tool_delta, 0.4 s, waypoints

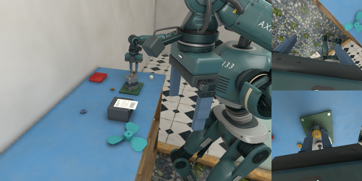R -7 526 1195, 0 100 0, 97 0 -23, 24. L 103 220 329, 0 100 0, -19 0 98, 110. Base. Camera 635, 1 49 87, 100 -1 0

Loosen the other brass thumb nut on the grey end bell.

R501501501500500386476 L500501500500499500500 B500500500
